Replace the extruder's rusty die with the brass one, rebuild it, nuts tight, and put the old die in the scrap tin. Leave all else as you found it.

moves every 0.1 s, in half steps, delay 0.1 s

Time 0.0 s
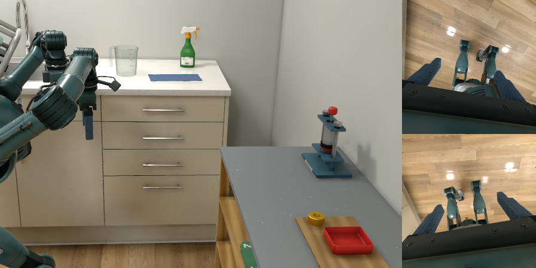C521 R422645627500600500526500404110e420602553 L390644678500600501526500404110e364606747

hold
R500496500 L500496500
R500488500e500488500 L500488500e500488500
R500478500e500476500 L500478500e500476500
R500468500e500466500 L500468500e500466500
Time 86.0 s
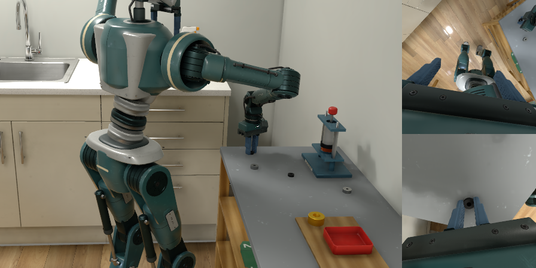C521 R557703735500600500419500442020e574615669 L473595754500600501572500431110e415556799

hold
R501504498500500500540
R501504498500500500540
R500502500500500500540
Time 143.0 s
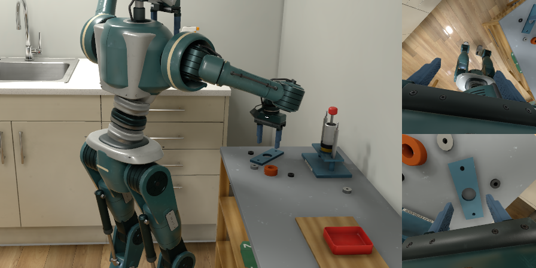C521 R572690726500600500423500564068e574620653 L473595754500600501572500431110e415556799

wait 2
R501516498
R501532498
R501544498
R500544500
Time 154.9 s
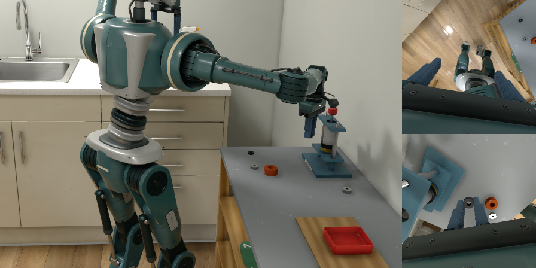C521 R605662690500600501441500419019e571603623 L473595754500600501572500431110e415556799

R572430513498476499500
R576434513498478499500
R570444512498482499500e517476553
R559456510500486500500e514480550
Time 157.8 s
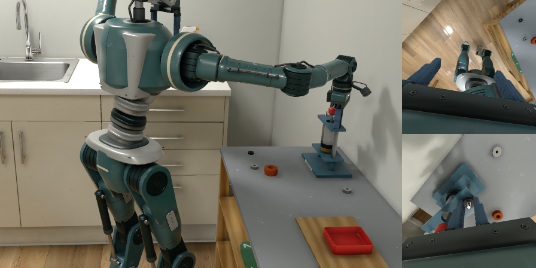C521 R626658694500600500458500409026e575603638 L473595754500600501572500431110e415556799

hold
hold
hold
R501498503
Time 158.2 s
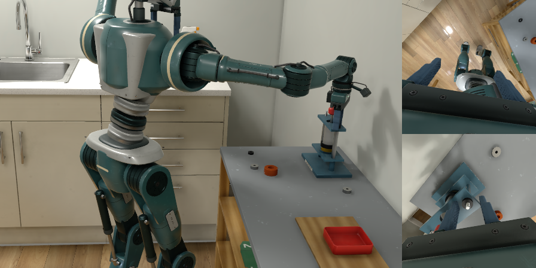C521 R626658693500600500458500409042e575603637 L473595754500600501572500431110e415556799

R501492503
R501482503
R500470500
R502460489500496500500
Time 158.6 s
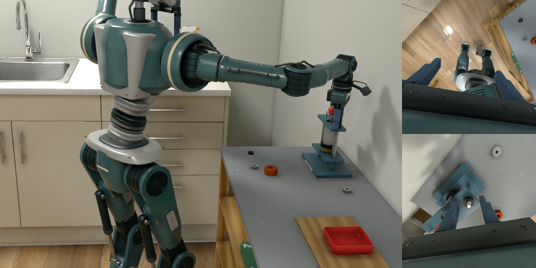C521 R626656694500600500459500409042e575602638 L473595754500600501572500431110e415556799

R505454473499494502500
R510468448499490502500
R513498419500484500500
R515532409500482500500
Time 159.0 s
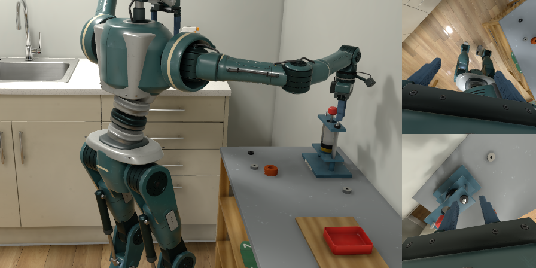C521 R627648686500600500464500407042e574600631 L473595754500600501572500431110e415556799

R515560413500480500500
R512578426500478500500
R509588438500478500500
R508596451500480500500
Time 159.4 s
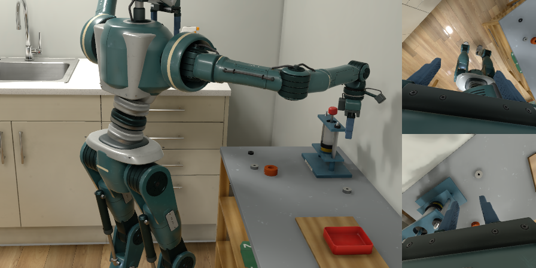C521 R630662668500600500480500402042e570603622 L473595754500600501572500431110e415556799

R507602462498480499500
R504604474500480500500
R503602483500482500500
R502586489500486500500
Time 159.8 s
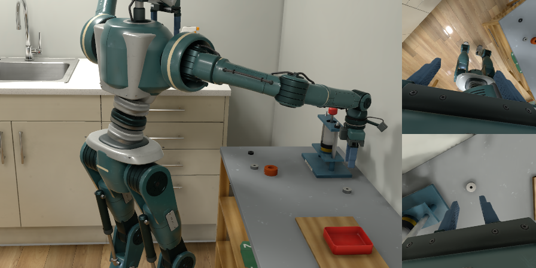C521 R631684661500600500494500400042e570610623 L473595754500600501572500431110e415556799

R500558496500492500500
R500532500
hold
hold
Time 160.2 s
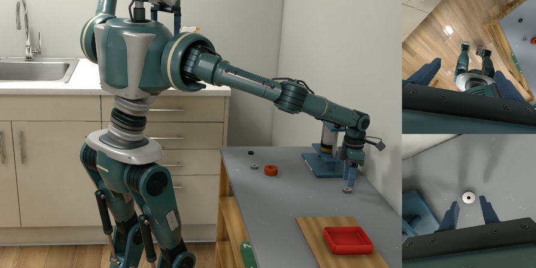C521 R631696660499600500500500400042e570613626 L473595754500600501572500431110e415556799

R500498500
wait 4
R500498500
hold
hold
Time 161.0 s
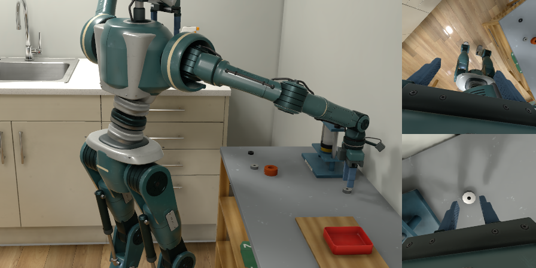C521 R631696660500600500499500400042e570613626 L473595754500600501572500431110e415556799

R500500500500498500500
R500504500
R500516500e504500509
R500530500
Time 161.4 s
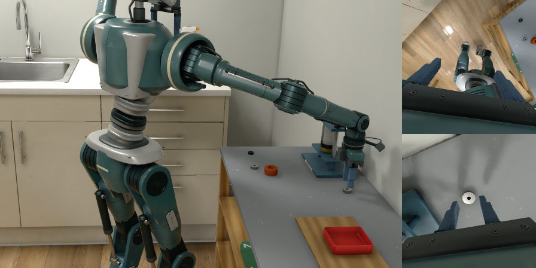C521 R631697660499600500500500400042e571613627 L473595754500600501572500431110e415556799

R501534498
R500530500
R500516500
hold
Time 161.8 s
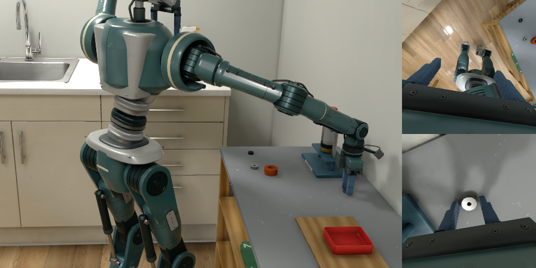C521 R632703660499600500500500400042e571616629 L473595754500600501572500431110e415556799

hold
hold
R500500500498500499460
R500500500498500499460
R500500500500500500460
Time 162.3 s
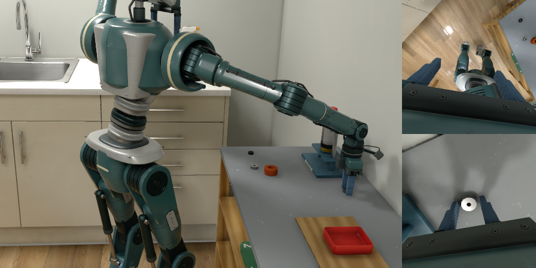C521 R631703660500600500500500400042e571615629 L473595754500600501572500431110e415556799

hold
R500500500500500500461
hold
hold
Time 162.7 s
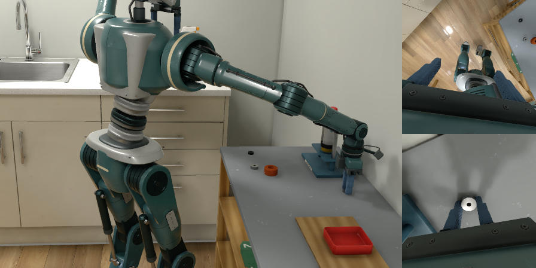C521 R631703660500600500500500400028e571615629 L473595754500600501572500431110e415556799

hold
R500494500
R500482500
R501464503500496500500
R500442504500492500500
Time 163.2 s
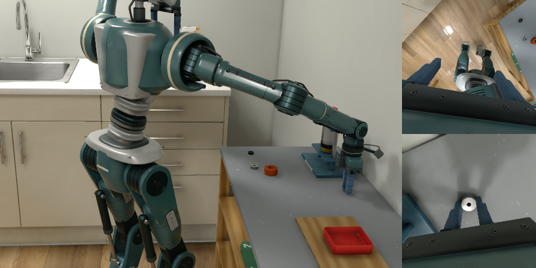C521 R631700660500600499501499400028e571614627 L473595754500600501572500431110e415556799

R498424511500486500500
R499410518502480501500
R497406528502476501500
R493406538499474502500
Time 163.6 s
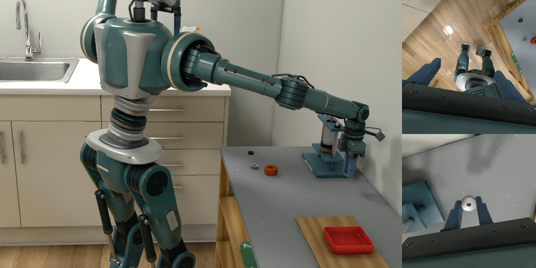C521 R631683663500600500513500401028e570607623 L473595754500600501572500431110e415556799

R491410546499472502500
R491414553500472500500
R491416558500474500500
R489420561500474500500
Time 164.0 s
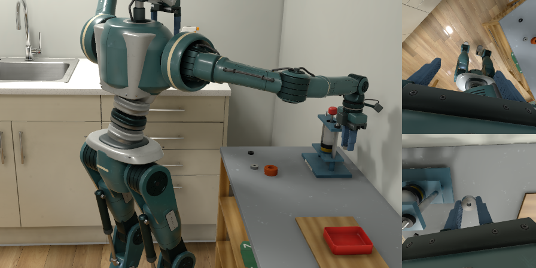C521 R629663673500600500533500406028e572603626 L473595754500600501572501431110e415556799

R488424567500474500500
R488428570500476500500
R490438567500480500500
R492454556499484502500
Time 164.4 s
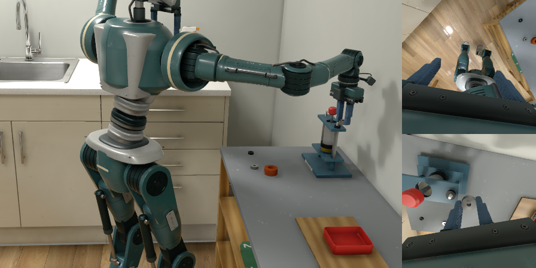C521 R627647687500600500550500414028e575599635 L473595754500600501572501431110e415556799

R493470538499490502500
hold
R499498502
hold
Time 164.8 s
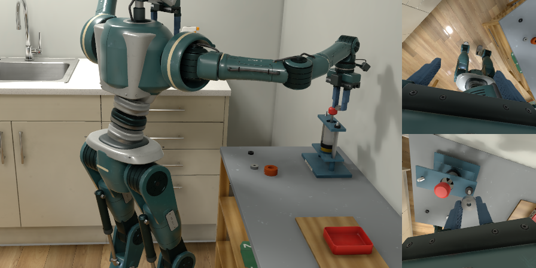C521 R626641694500600499556500417028e576598639 L473595754500600501572500431110e415556799

hold
hold
R500522500
R503544499501500498500
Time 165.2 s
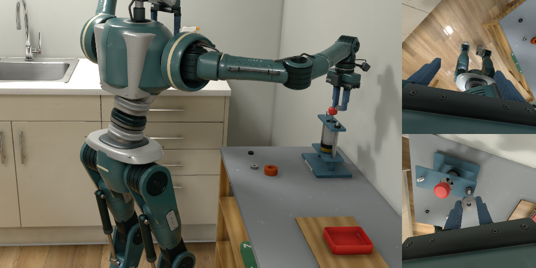C521 R626643694500600500556500417028e576599639 L473595754500600501572500431110e415556799

R503550499
R500544500
R498538499e501504498
R500530500
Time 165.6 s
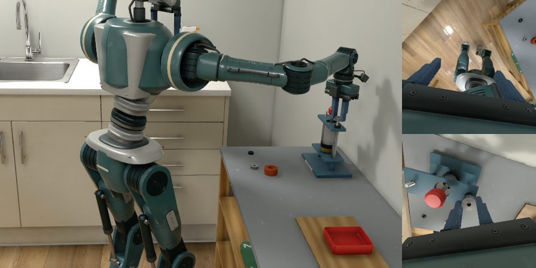C521 R626653694500600500556499417028e575601638 L473595754500600501572500431110e415556799

R500516500
hold
hold
R500506500500548500500
R500506500500598500500
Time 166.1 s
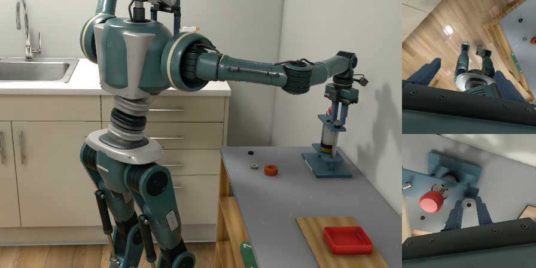C521 R626655694501600500552500415027e575602638 L473595754500600501572500431110e415556799

R499506502500616500500
R499506502500618500500
R499506502501620498500
R499506502501620498500
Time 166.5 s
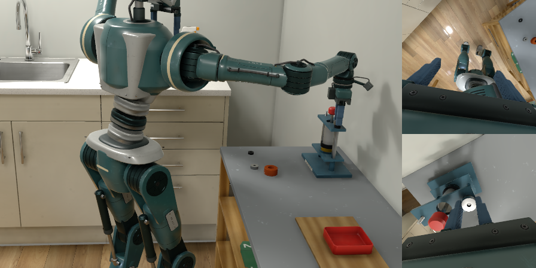C521 R626655694500600500469500405027e576602638 L473595754500600501572500431110e415556799

R499506502501618498500
R499504502501618498500
R499504502501618498500
R499504502501620498500e499498497
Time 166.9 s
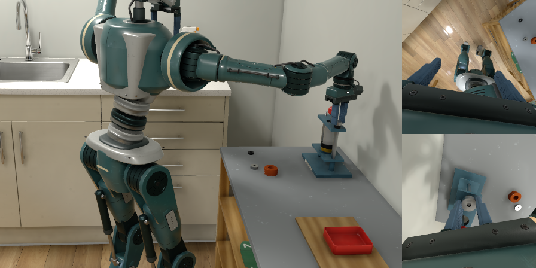C521 R626655694500600500407500463027e575603638 L473595754500600501572500431110e415556799

R499504502501620498500
R499504502501618498500
R499504502501618498500
R499504502499620497500
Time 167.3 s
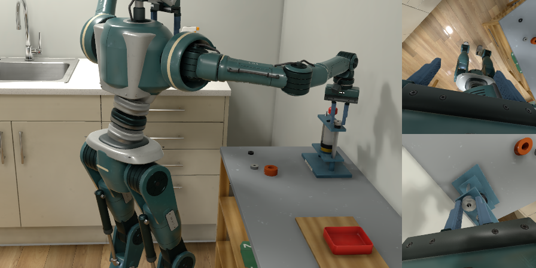C521 R626655694499600500412499548027e575603638 L473595754500600501572500431110e415556799

R499504502499620497500
R499504502499618497500
R500502500500618500500
R500502500500620500500
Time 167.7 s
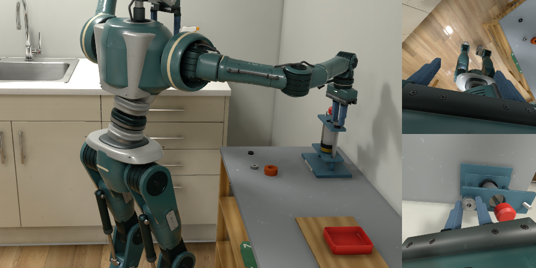C521 R626655694500600500482500598027e575604638 L473595754500600501572500431110e415556799

R500502500500620500500e502494501
R500502500501618498500
R500502500499618497500
R500502500500618500500
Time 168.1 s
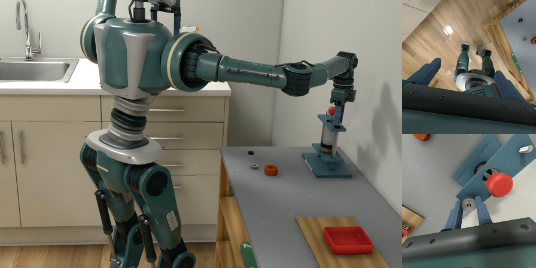C521 R626655694500600500565500576027e575603638 L473595754500600501572500431110e415556799

R500502500501618498500
R500502500501618498500
R500502500501616498500
R500502500501608498500
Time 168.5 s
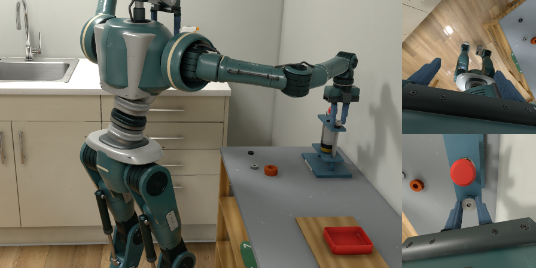C521 R626655694500600500600500498027e575604638 L473595754500600501572500431110e415556799

R500502500500570500500
hold
hold
hold
